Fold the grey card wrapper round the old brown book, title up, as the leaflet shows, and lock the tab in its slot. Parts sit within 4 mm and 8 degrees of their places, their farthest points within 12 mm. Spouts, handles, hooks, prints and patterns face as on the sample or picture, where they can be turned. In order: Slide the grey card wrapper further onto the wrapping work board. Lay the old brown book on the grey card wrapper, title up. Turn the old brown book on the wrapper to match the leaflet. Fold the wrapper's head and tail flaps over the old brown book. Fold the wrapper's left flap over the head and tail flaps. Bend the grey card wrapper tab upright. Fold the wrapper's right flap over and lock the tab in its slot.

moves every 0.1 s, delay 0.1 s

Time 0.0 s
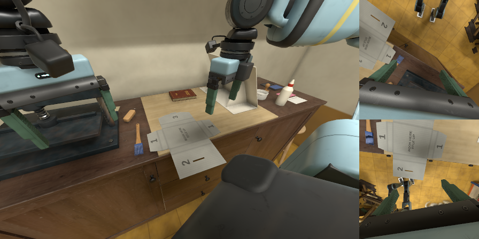C538 R535548329500600500575500566110e610503312 L454543296500600500426500433110e419503229 E459538

hold
R506506502501499498500
R516515505503497495500
R526524509503495494500
R533531512504495493500
R532531512503496494500e519534501
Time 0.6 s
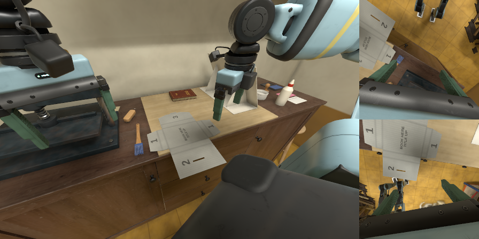C538 R544556332506600504572492569110e614509313 L454543296500600501426500433110e419503229 E459538

R526526510502497496500e516531499
R522521509502498496500e513532501
R520521509502498496500e513522496
R520523510502498497500e511498485
R522524511502498497500e511479476
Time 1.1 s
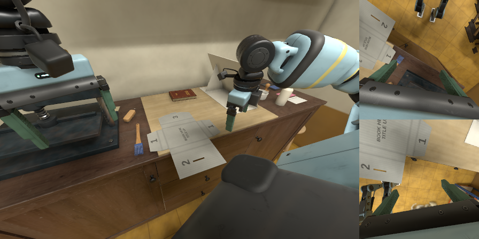C538 R557569337514599509567484573110e622527313 L454543296500600501426500433110e419503229 E459538

R520523511501498497500e507481481
R505520511501498498500e499499501
R489515509501499498500
R482506502
R481497495e488519521
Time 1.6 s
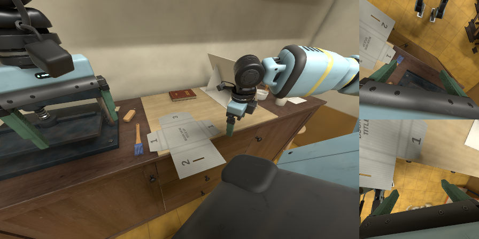C538 R559580343518598511564480574110e623524311 L454543296500600501426500433110e419503229 E459538

R482492491501500500500e487501514
R482493490e485481508
R476491488e480461504
R466487482499501501500e470449503
R458485476498501503500e463448502
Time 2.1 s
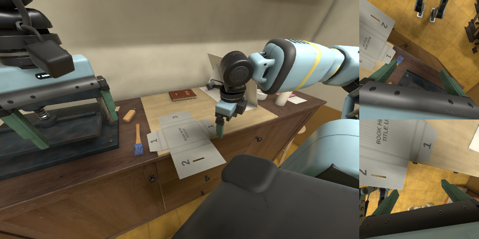C538 R548575337518598512564479574110e615520317 L454543296500600500426500433110e419503229 E459538

R455485472498502504500e462455501
R457485471498503505500
R458485470497504505500
R458485470496504506500
R458486469496505507500
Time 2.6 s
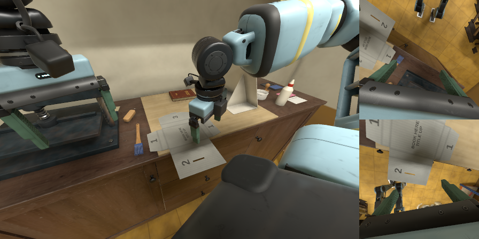C538 R524567322512599508569486571110e595496318 L454543296500600500426500433110e419503229 E459538

R461488470496505508500e475485498
R468490474496505508500e483497504
R478493482496504507500e491502505
R490496492e497501502
hold
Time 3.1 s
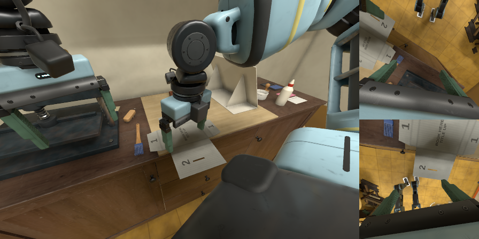C538 R508562309500600500575500566110e582490318 L454543296500600500426500433110e419503229 E459538

hold
hold
R500500501500501500500
R501500501
R502499503500502500500
R503497506500504501500
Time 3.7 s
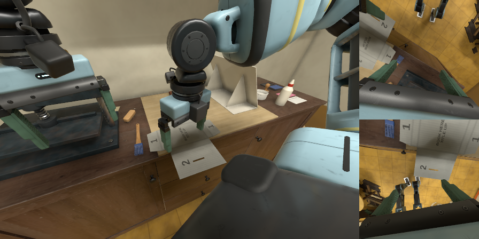C538 R508562309500600500575500566110e583490318 L454543296500600500426500433110e419503229 E459538

R504496509500506502500
R506496511500508502500e511501496
R507495513500509502500e512501495
R508494515500511502500e514503495
R510494517500512502500e517504495
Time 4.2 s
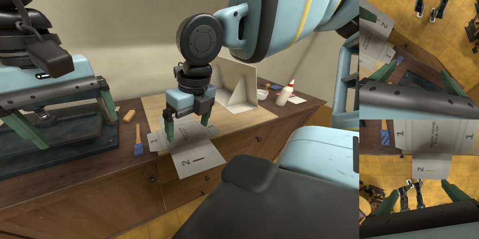C538 R510560314497600500583502556110e588491316 L454543296500600501426500433110e419503229 E459538

R513493519499514503500e519505494
R514493520499515504500e521507495
R516494521498516504500e522509495
R517494521497517504500e522511494
R519495521496518505500e523514494
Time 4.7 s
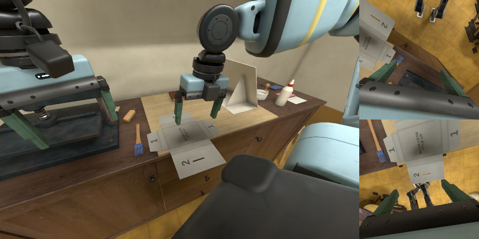C538 R517557324491600500594509532110e599495314 L454543296500600501426500433110e419503229 E459538

R520497521496518505500e524515494
R521498521495519505500e523517495
R522500520494519505500e523520495
R522503519492519506500e522523496
R521506517491518506500
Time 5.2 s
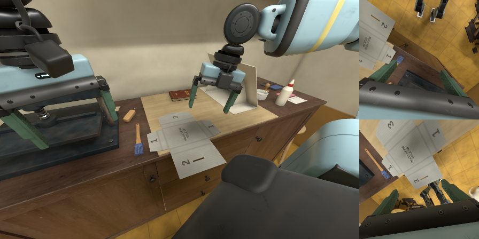C538 R529555336480598495598520497110e612504311 L454543296500600501426500433110e419503229 E459538

R519508516490518506500
R517511515489517505500
R515514513488516505500e513529502
R511517511488515505500e511532504
R507519510487514504500e507532506
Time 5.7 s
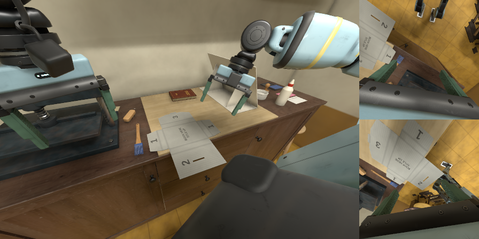C538 R539560344466593485588526460110e622519311 L454543296500600501426501433110e419503229 E459538

R504521508486512503500e503531508
R499522506486511502500e500532510
R495522504485510501500e497533512
R491522503485508501500e492531515
R487522502486506500500e488525515
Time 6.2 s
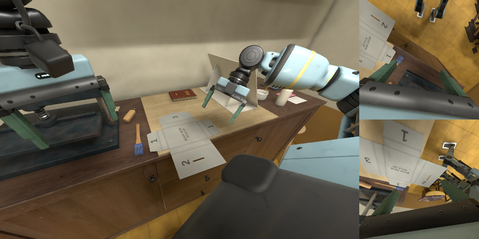C538 R540572348456584470575517436110e623537316 L454543296500600501426500433110e419503229 E459538

R484521500487504498500
R481520498487503496500e482521518 Le500500500
R479518497488503495500e480518518
R477515497489502494500e477513519
R478515496490500492500e476509518
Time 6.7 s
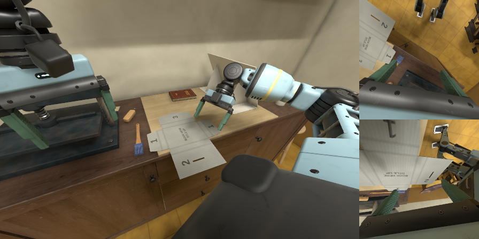C538 R531582348456577454569496428110e614549324 L454543296500600501426500433110e419503229 E459538

R478512497492500491500e474504518
R479510497494500490500e473502517
R480508497495500489500e474499515
R482506498497500489500e474493514
R484505499498500489500e474490513
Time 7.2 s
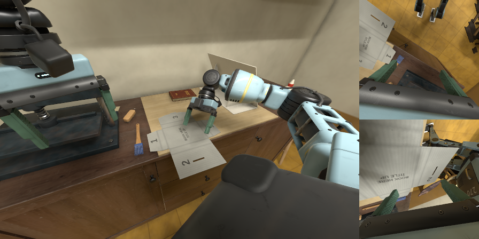C538 R519589346469576443566474430110e600551334 L454543296500600501426500433110e419503229 E459538

R486503500500500488500e474488512
R488501501501500487500e477486509
R490498503502501488500e477484508
R492497504503502488500e480484506
R494497506504502488500e480483505
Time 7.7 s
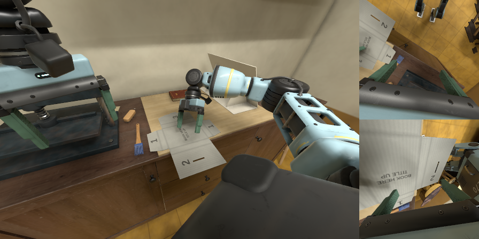C538 R511590346487581443558459429110e586545340 L454543296500600501426500433110e419503229 E459538

R495496507504502488500e482482504
R496494507505503489500e483480502 Le500501500
R499495507505503490500e485482501
R500492508505503491500e488484500
R501492508505503492500e490484499
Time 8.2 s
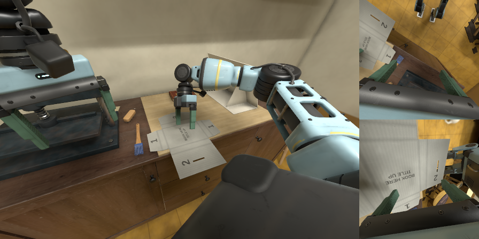C538 R509586350503587450544454423110e575533341 L454543296500600500426500433110e419503229 E459538

R501493508505503493500e489483499
R501494507505503493500e490487499
R501493506504502494500e492490499
R502494505504502495500e493490499
R501495505503502497500e497492498
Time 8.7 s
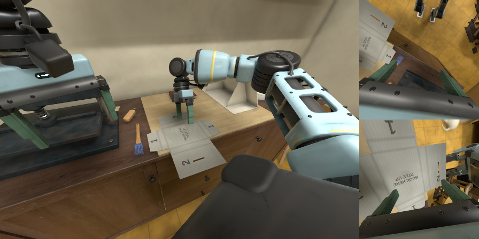C538 R510583354511590457534456417110e571527341 L454543296500600500426500433110e419503229 E459538

R501496503502502498500e497494499
R501497502501501498500
hold
hold
R501509500501500500460
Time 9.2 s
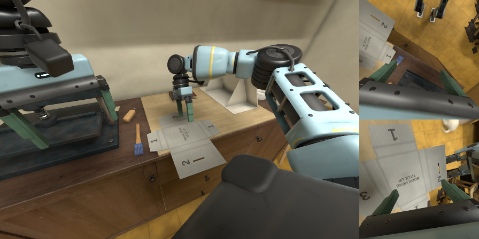C538 R510581355514590460531457415110e570524340 L454543296500600501426500433110e419503229 E459538

R501517500501500500460
R502521500500500500460
R502521500500500500460
R501521500500500500460
R501520500500500500460
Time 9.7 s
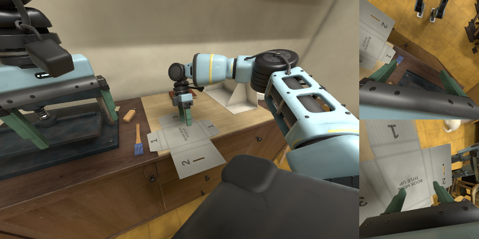C538 R511589355514591460530458415063e570527341 L454543296500600500426500433110e419503229 E459538

R501520500500500500460
R502520500500500500466e500506501
R502520501e498504501
R501518500
R500516500
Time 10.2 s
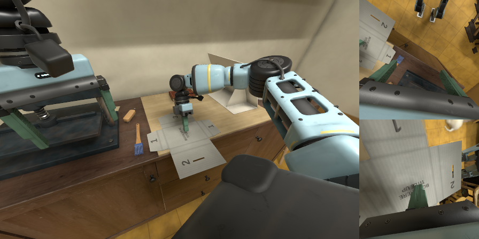C538 R512600355515591460531458415000e570531342 L454543296500600500426500433110e419503229 E459538

R502513501
R512509505
R523509509
R533509512
R538510513e525510497
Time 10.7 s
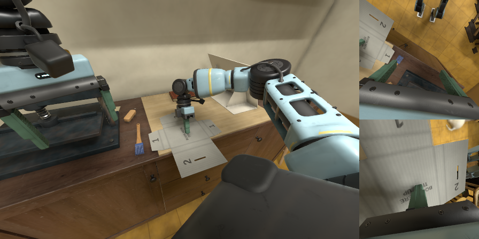C538 R515604357513591460532458415000e573533342 L454543296500600501426501433110e419503230 E459538

R539510513e526512496
R539510513e522509496
R539510513e521506495
R538510512e519505495
R538510512e519504494
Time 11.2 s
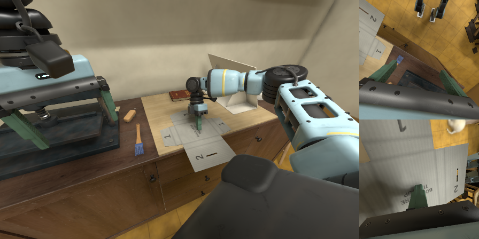C538 R530604363512591460532458415000e584537340 L454543296500600501426501433110e419503229 E459538

R536510512
R527510508
R516510504
hold
R508509501
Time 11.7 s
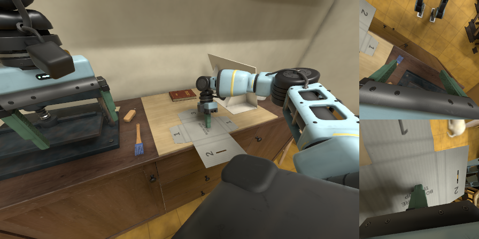C538 R541604367513591460532458415000e590538338 L454543296500600501426501433110e419503229 E459538

R507508501
R504501501
R501493500
R499483500501500499500
R498476499501497501500 L500500500500498500460
R494478496503482509500 L498502501503487501460
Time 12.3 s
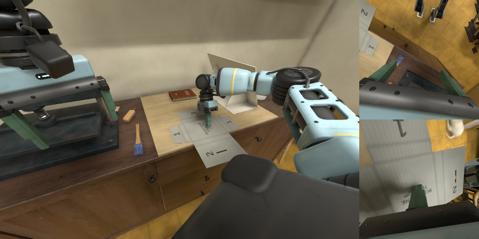C538 R541601367514591460531458415000e590537338 L454543296500600500426500433110e419503229 E459538

R489483493505466517500e514494493 L496504504505476502460
R483486489507458520500 L495505505506471502460
R476487484508455519500 L494506505507470502460
R473488482509455516500 L494506506508470501460
R472489481510455514500 L493507506508470500460e496500496
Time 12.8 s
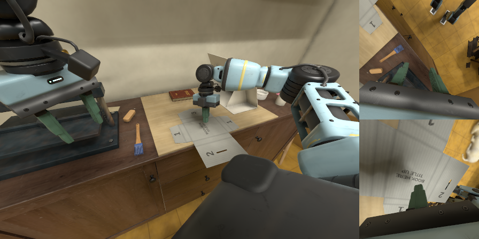C538 R534591362507597477582481447000e596535335 L452545298495600508458506409046e418501226 E459538

R473490481510455512500 L494506506508470499469e495502497
R473491480511454510500 L494507506509471499500e497499496
R472491480512454508500e496493501 L494507506509471499500e498497495
R472491480513454506500e493492502 L493506506510470498500e494504498
R472491481514454504500e491491503 L493505507510470497500e493505497
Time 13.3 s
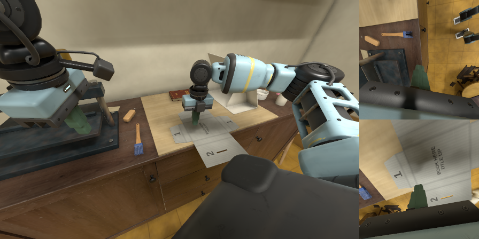C538 R519586351497600499596503528000e596533335 L448549301489597519512521403000e417500224 E459538

R473492481515454502500e489491503 L494507506510471496500
R473491481516454500500 L494507506511472495500
R473491481517455498500 L494506506511472495500
R472492480518456495500 L494505506511472494500e496503498
R472492480519456493500e473484504 L494506506511472494500e493508500
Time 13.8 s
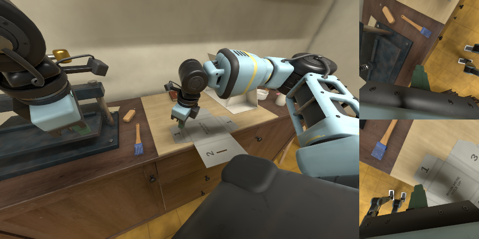C538 R504581341486597521541486590000e588528337 L445552305482594530562535429000e415500222 E459538

R472492481520457491500e470481503 L493507506512472493500
R473492481521458490500e468483502 L494506506513472492500
R477493484522459488500e470484500 L495504505513473492500
R482494488521462487500e475485498 L496503504512475492500
R490496494513477491500 L498502502508485495500
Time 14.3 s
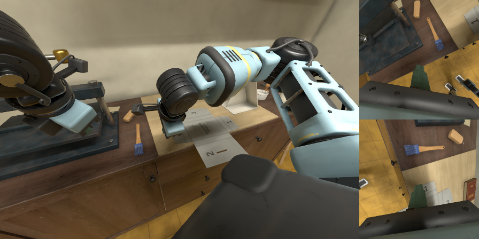C538 R489576331477588543461452578000e572519338 L442555308476588540591535478000e413502222 E459538

L499501501503494498500
R500500500500499500500
hold
hold
B503497495
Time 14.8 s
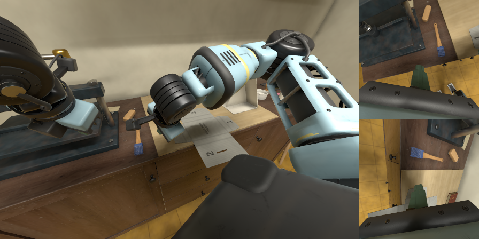C538 R487575329474584547442447562000e568516337 L441555308474587543595531494000e412502221 E459538

B509491486
B515484476
B521478467
B526473459
B529469453
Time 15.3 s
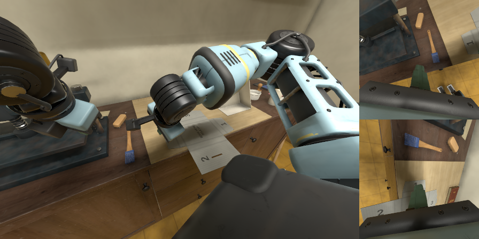C538 R487575329474584547442447562000e569516338 L441555308474586543595531494000e413502221 E459538

B532466448
B534464444
B534463443
B534463444
B532465447
